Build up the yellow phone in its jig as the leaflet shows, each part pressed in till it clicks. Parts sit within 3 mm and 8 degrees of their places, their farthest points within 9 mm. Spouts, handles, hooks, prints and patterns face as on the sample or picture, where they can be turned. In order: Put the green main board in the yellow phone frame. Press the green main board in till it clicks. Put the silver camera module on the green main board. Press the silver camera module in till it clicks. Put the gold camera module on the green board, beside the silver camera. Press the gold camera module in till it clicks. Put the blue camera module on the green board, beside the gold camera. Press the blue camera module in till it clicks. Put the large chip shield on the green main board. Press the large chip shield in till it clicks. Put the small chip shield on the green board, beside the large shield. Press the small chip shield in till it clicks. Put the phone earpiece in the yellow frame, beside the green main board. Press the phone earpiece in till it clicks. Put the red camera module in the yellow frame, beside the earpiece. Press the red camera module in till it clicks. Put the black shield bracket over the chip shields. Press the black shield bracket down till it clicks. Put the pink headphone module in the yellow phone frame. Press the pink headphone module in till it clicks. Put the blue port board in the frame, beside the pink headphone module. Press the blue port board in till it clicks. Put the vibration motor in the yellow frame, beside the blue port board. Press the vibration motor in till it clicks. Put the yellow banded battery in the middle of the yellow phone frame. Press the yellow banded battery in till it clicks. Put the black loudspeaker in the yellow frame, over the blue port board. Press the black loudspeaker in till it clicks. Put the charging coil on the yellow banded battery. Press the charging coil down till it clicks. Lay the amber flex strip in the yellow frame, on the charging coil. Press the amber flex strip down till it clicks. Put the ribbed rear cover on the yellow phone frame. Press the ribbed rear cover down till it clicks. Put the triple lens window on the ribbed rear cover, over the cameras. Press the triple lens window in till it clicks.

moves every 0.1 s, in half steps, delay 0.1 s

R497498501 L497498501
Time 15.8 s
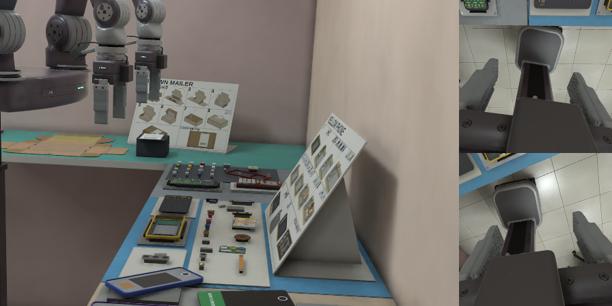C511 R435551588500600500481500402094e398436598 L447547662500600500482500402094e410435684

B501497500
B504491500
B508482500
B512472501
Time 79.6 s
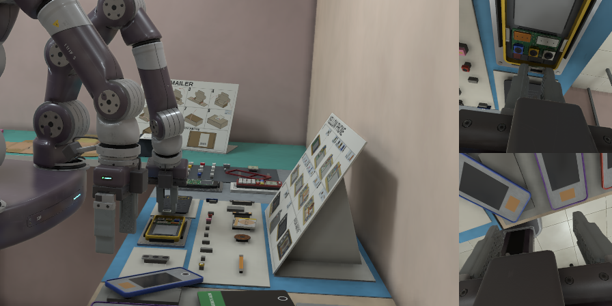C511 R457587491500600500482500402094e409482506 L466608611500595531400500501020e438490598

L499516502
L499516502500502500500
L500512500
L498508499
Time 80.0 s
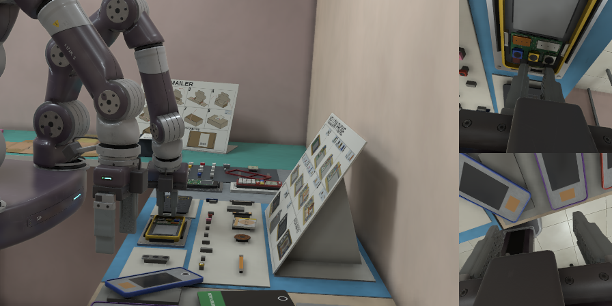C511 R457587491500600500482500402094e409482506 L467610612500595531400500501020e440491598

L498502499500500500504
hold
hold
hold
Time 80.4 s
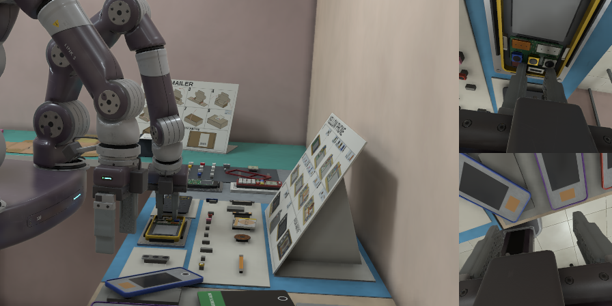C511 R457587491500600500482500402094e409482506 L467611611500595531400500501024e441492598

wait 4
L499500504
hold
L497498501
hold
hold
L497496501
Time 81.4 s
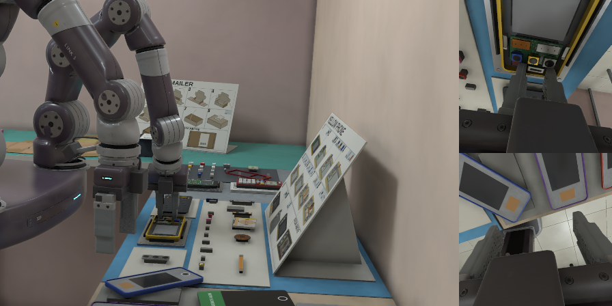C511 R457587491500600500482500402094e409482506 L467611612500595531400500501024e441492598

L497492501498498499500
L499492502488490497500
L499494504478480496491
L499498504474476496500
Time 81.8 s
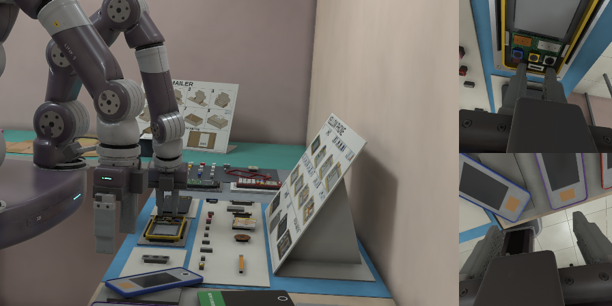C511 R457587491500600500482500402094e409482506 L467610612500597526400501497022e440491600

L499500504472474495500
L499498504471474497500
L499494504475470499500
L499494502484442496500
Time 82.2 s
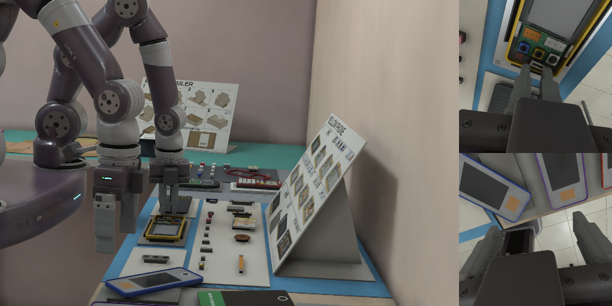C511 R457587491500600500482500402094e409482506 L466610613499600505403500477015e441488607

L499496502494410498500
L498498499498394499500
L496500499500394500500
L498498499500392500500
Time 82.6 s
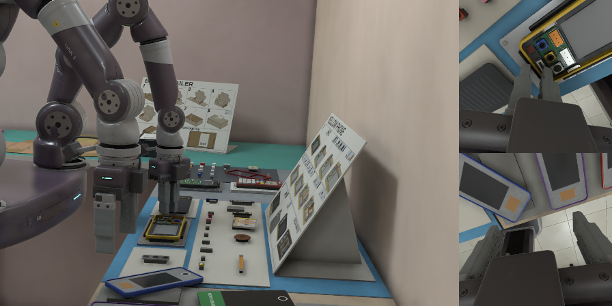C511 R457587491500600500482500402094e409482506 L466610613500600500436500423015e440488610

L498498499500398500500
L498504499500424500500
L497510501500458500500
L497510501500482500500
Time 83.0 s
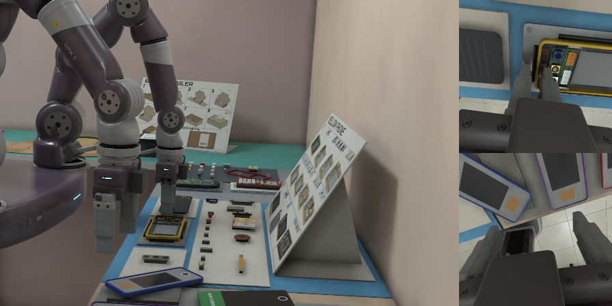C511 R457587491500600500482500402094e409482506 L466610613499600500494500400015e441488609

L498508499500494500500
L500508500
L500508500
L497510501
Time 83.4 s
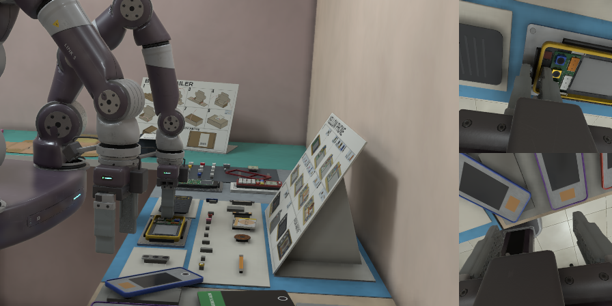C511 R457587491500600500482500402094e409482506 L466612613499600500499500400015e442489610

L497512501
hold
hold
L497516501
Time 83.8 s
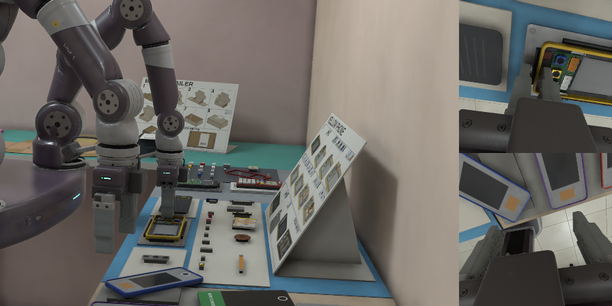C511 R457587491500600500482500402094e409481506 L466612613500600500499500400015e443489610

L497520501
hold
L499520502
hold
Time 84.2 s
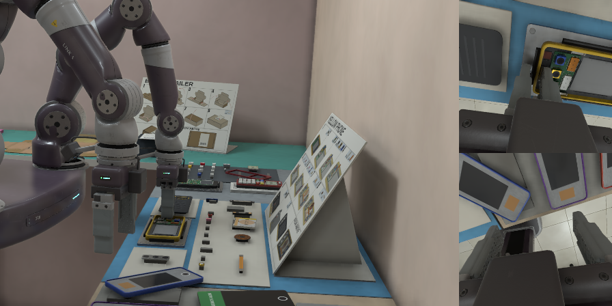C511 R457587491501600500482500402094e409482506 L466612613500600500499500400015e443490610

hold
L497524501
L497528501
hold
hold
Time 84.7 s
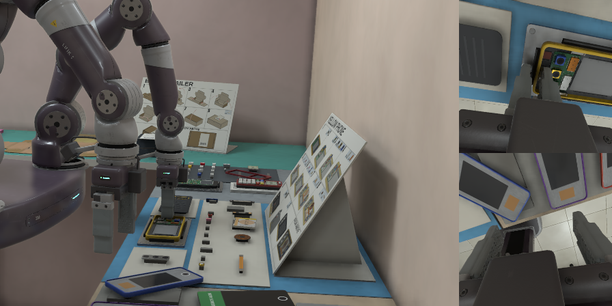C511 R457587491501600500482500402094e409482506 L466612613501600500499500400015e443490610

L497530501
L497532501
hold
L499532502
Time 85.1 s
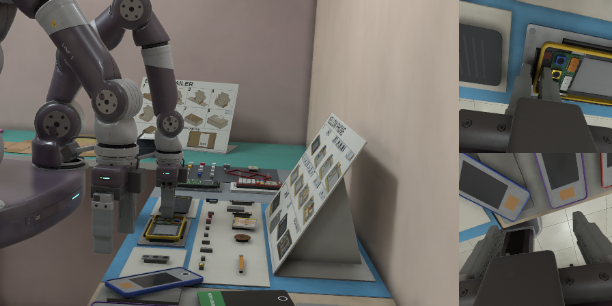C511 R456587491501600500482500402094e409482506 L466612613501600499499499400015e443490610

hold
hold
L499522502
L499512502
L499498502
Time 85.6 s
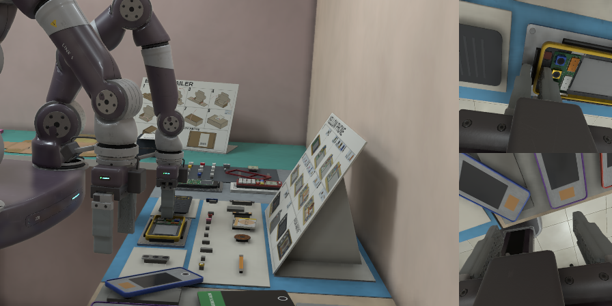C511 R457587491501600500482500402094e409482506 L466612613500600499499499400015e443490610

L502484501502500501515
L516474504
L533472509
L562476516500502500500
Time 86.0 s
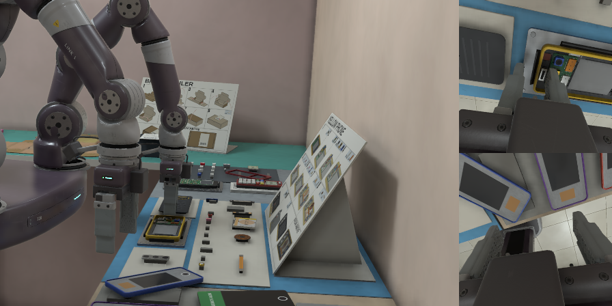C511 R457587491500600500482500402094e409482506 L469609613499600500499500400030e441488610

L588484522
L596494523
L591504521
L567514516
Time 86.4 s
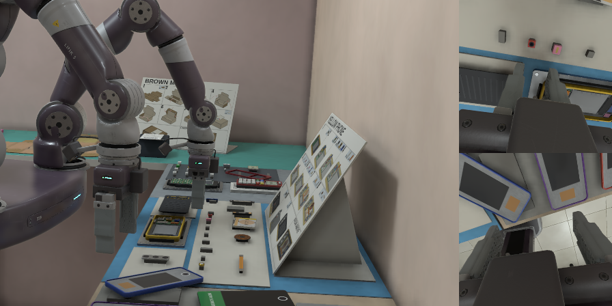C511 R457587491500600500482500402094e409482506 L487606618499600500498500400030e447491611

L541518510
L517512505
L504504501
hold
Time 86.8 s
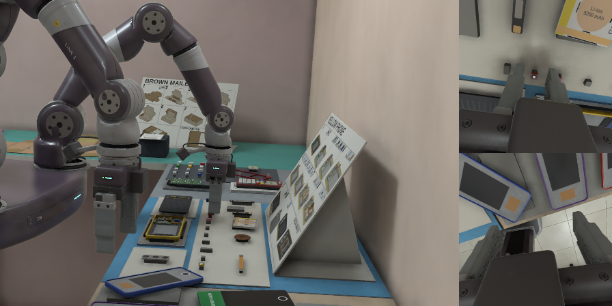C511 R457587491500600500482500402094e409481506 L495609620499600500498500400030e454496613

L498500499
hold
hold
L500506500500500500486
L500512500
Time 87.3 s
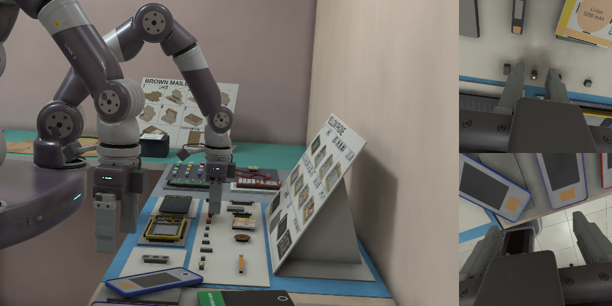C511 R457587491500600500482500402094e409481506 L495609620499600500498500400028e454496613

L500514500
L498510499
hold
hold
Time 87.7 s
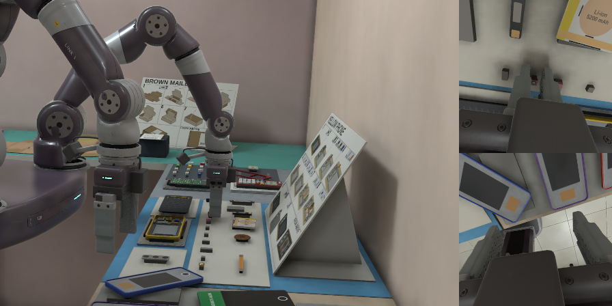C511 R457587491500600500482500402094e409481506 L495612620499600500498500400016e456498613

L498500499501500498492
hold
hold
hold
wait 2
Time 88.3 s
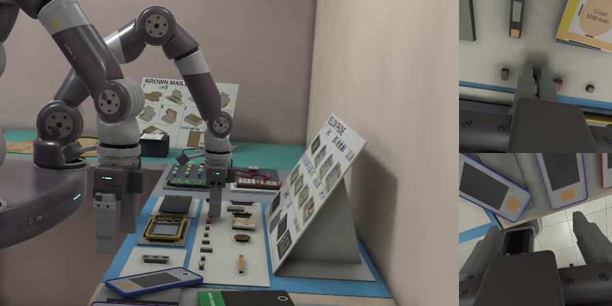C511 R457587491500600500482500402094e409482506 L495612620500600500498500400009e456498613

L497496501
L497490501
L498484499
L498482499
L496484499498512499500
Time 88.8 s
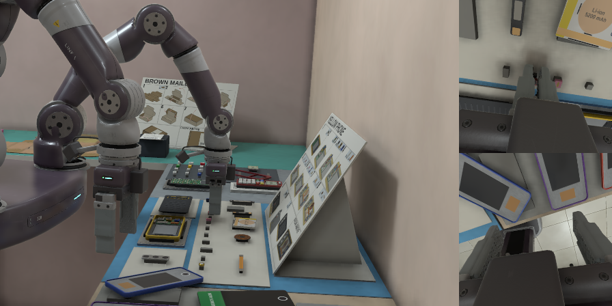C511 R457587491500600500482500402094e409482506 L495610620500600500498500400009e454497613

L493488497498524499500
L490490494499532497500
L484492491499536497500
L480490490497538497500
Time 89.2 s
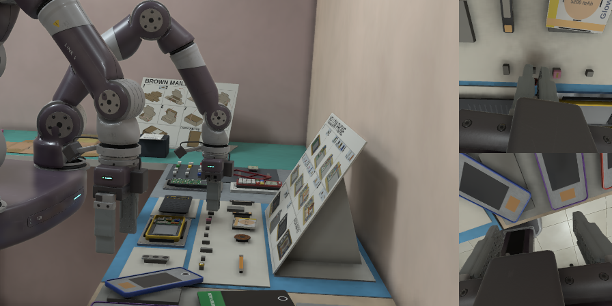C511 R457587491500600500482500402094e409482506 L494608619501600499480500402009e452495613

L478490489497538497500
L478492489499536497500
L477494488499536497500
L477494488497536497500
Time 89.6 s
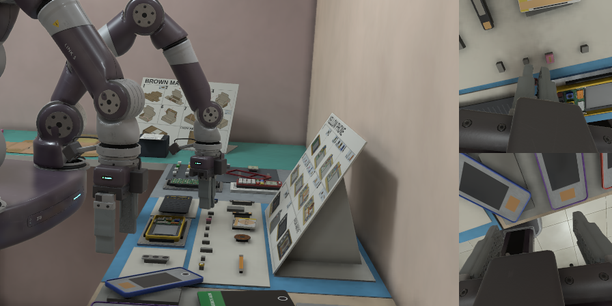C511 R457587491500600500482500402094e409482506 L489607616503600497454499411009e449492612

L477494488498536495500
L478494489500538496500
L478496489500538496500
L477498488500536496500
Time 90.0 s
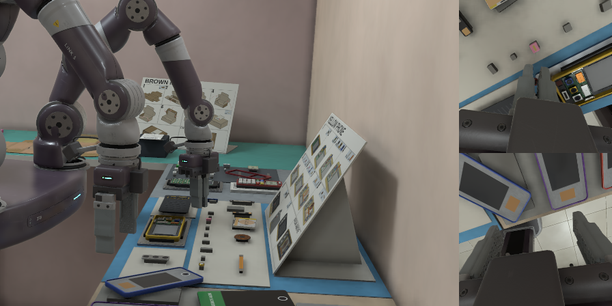C511 R457587491500600500482500402094e409482506 L485606614505600495432500427009e445490611

L478498489500536496500
L477498488500536496500
L477500488500538496500
L478502489500538496500
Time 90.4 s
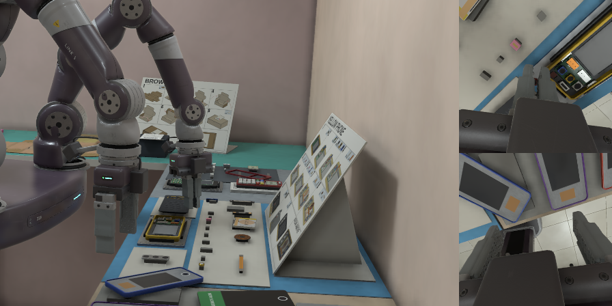C511 R457587491500600500482500402094e409482506 L481606612507600493415502448009e442489611

L478502489500536496500
L477502488500536494500
L477502488500536494500
Re500502500 L480504490500538494500e494496498
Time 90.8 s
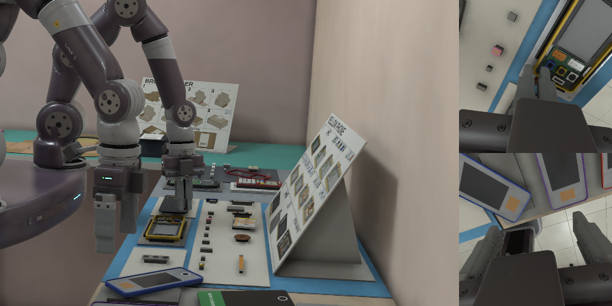C511 R457587491500600500482500402094e409482506 L476606609509599491404506473009e439488610

L484506491500536494500
L490506494502530494500
L493504497501524496500
L494502498501514498500
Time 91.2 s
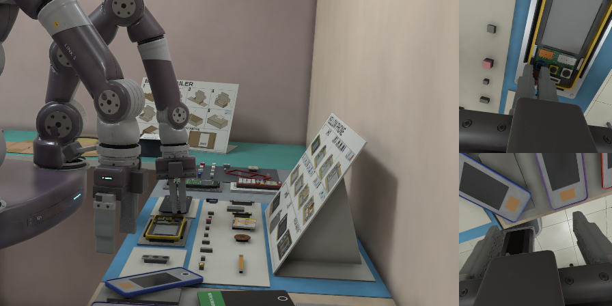C511 R457587491500600500482500402094e409482506 L474608607511599490401510496009e438488610

hold
hold
hold
L497506501
L497514501
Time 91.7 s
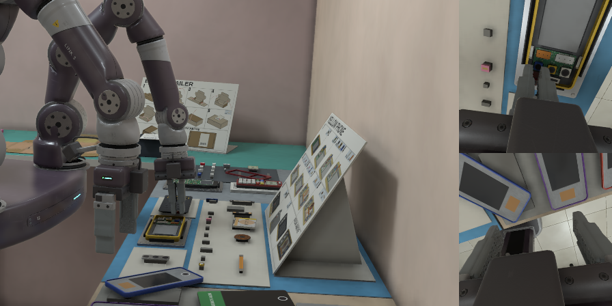C511 R457587491500600500482500402094e409482506 L473608607511599490401511501009e437488610

L498514499498500499500
L498510499
hold
L498502499500500500504
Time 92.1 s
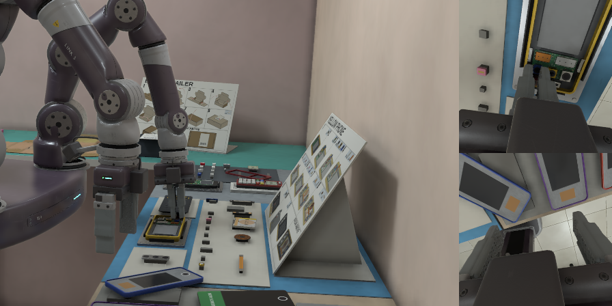C511 R457587491500600500482500402094e409482506 L473611607511599489401511501009e439491610

hold
hold
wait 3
L497496501
L497494501502498501500
